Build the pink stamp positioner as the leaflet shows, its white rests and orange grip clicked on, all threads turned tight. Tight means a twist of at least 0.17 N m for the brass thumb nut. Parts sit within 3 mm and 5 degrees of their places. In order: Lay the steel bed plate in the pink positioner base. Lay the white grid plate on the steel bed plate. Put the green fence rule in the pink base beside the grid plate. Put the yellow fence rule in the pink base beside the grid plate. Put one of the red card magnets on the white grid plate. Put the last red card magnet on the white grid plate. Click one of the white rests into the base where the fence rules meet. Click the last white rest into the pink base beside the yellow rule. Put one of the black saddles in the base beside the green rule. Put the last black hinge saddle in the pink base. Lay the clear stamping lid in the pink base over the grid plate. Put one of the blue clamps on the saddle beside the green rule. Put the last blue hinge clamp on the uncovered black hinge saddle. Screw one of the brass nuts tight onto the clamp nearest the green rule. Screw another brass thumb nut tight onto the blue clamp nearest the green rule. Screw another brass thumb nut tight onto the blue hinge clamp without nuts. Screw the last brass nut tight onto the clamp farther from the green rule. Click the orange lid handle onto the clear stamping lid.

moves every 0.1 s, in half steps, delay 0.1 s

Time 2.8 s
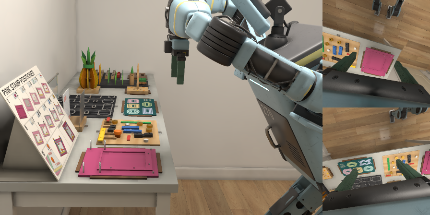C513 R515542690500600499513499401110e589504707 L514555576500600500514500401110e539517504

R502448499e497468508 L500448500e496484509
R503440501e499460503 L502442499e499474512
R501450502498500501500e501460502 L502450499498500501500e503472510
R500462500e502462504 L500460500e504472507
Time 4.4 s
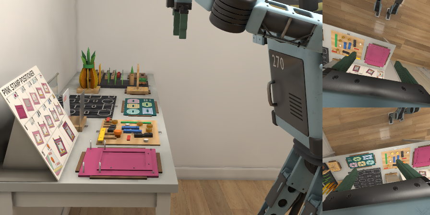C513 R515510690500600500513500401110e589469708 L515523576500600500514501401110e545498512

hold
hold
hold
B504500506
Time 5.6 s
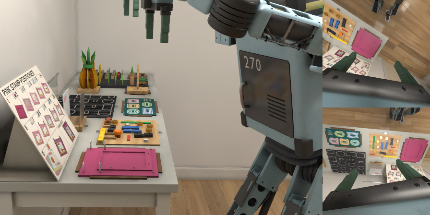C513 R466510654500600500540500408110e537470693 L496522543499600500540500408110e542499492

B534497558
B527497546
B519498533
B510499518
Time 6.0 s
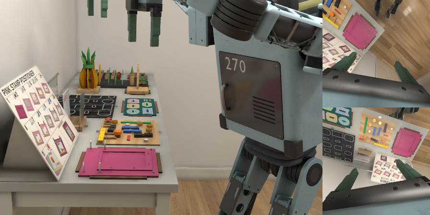C513 R441510625500600500554500416110e503470675 L489522521500600500555500416110e544499478

hold
hold
hold
hold
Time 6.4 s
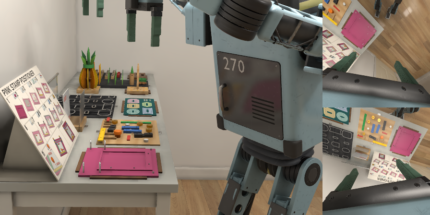C513 R440509623500600500556500417110e498470671 L490522519499600500556500417110e545499476

hold
hold
hold
hold
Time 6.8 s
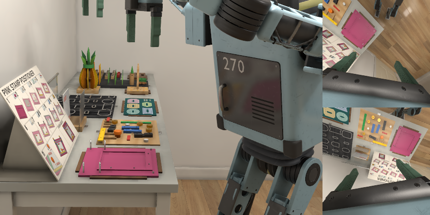C513 R440510622500600500556500417110e498470671 L489522519500600500556500417110e544499476

R506510504 L500500500
R512524505
R521548510
R528568515
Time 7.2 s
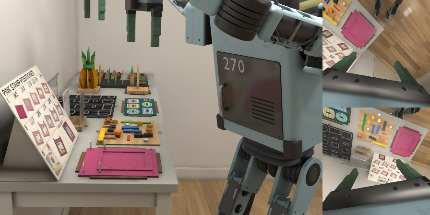C513 R441513623500600500556500417110e498472673 L489522519500600500556500417110e544499476

R532586515
R532592515
R530594514
R529592512499500498500e505572531
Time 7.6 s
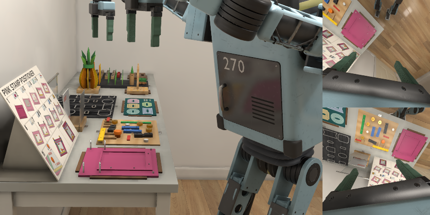C513 R448532627500600500556500417110e499486683 L489522519500600500556500417110e544499476

R529592512e521526523
R530590514
R531592516
R532596515
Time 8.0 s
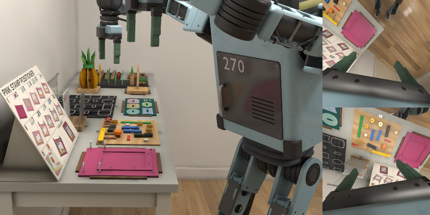C513 R454552629500600499556499417110e503494689 L489522519499600500556500417110e545499476

R531596516
R531594516
R533594517
R533594517
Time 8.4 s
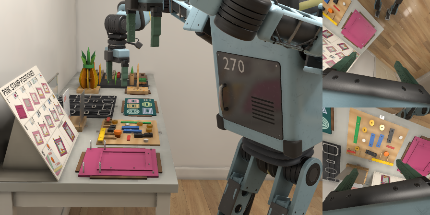C513 R461574633500600499555499417110e506492690 L489522519500600500556500417110e545499476

R533588517500498500500
R535582516
R529562512
R520540508
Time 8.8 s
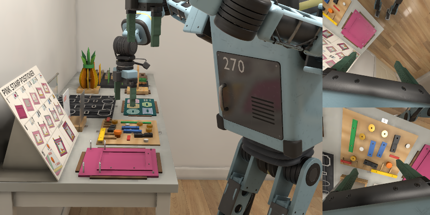C513 R469593636501600499556499417110e504494690 L489522519500600500556500417110e545499476

R510518506
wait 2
R500500500
hold
Re505510506
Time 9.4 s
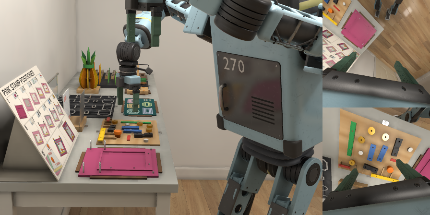C513 R470596637500600499556499417110e504495689 L489522519500600500556500417110e545499476

Re511520512
Re511524512
Re511522512
Re506522508
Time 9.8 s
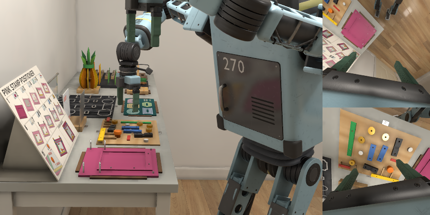C513 R470596637500600499556499417110e505498691 L489522519500600500556500417110e544499476

Re510522511
hold
Re508522507
hold
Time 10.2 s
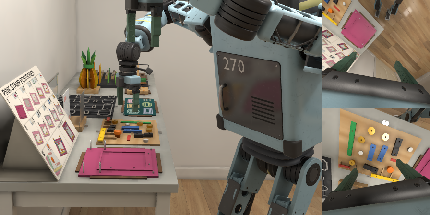C513 R470596637500600499556499417110e507502693 L489522519500600500556500417110e544499476

R501500497e509522509
Re508524507
Re508522507
L500502500
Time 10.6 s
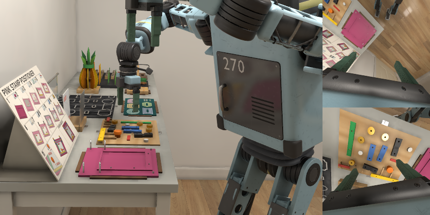C513 R470596637500600499556499417110e509507695 L489522519499600500556500417110e544499476

Re503512501
hold
hold
hold
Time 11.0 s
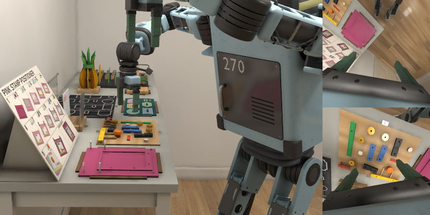C513 R470596637500600500556499417110e510510696 L489522519500600500556500417110e544499476

hold
R492494502500494500500
R481486503500486500500
R465476506500474500500
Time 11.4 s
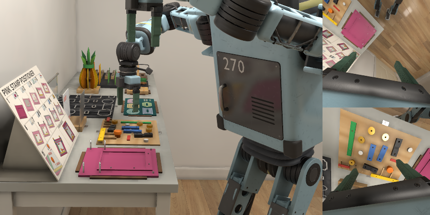C513 R470596637500600500557500418110e510509696 L490522519500600500556500417110e544499476

R447468511501462502460
R431464515499450503460
R418462519499442503460
R412462525501438502460
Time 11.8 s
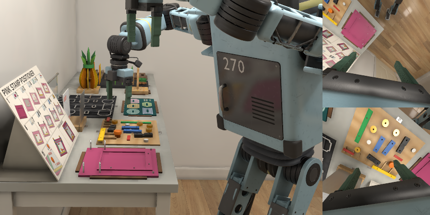C513 R459589639499600499578500437089e508510695 L490522519500600500556500417110e544499476

R409466528502438504460
R410474530502440504466
R413482531502444504500
R421490529502452504500
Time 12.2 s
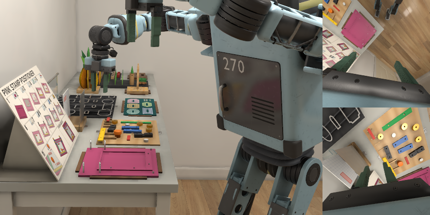C513 R439582645498600499597502478031e502513691 L490522519500600500556500417110e544499476

R435496526504464503500
R455500518503478501500
R474502511501488502500
R488502506
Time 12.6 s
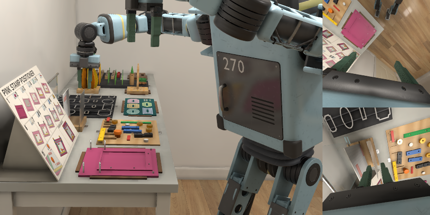C513 R425580651497600499600503505026e495516687 L489522519500600500556500417110e544499476

hold
hold
hold
hold
R500504500
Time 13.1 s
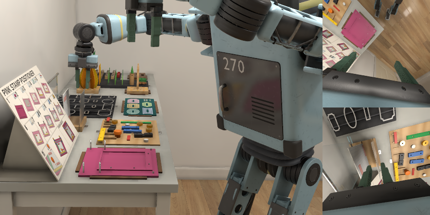C513 R424581651496600499600504507026e494516686 L489522519500600500556500417110e544499476

R500510500
R500518500
R498524501501502502500
R498524501
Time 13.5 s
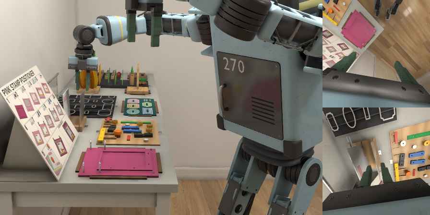C513 R423583651496600499600504507026e494517686 L490522519500600500556500417110e544499476

R500522500
R500516500
R500510500
R500506500
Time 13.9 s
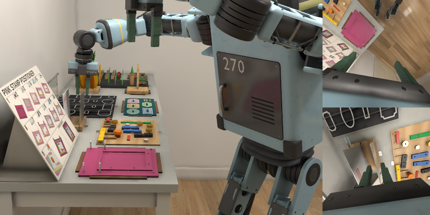C513 R423588651495600500600505506026e494517686 L489522519500600500556500417110e544499476

R500502500
hold
R500500500500500500474
hold
R500500500
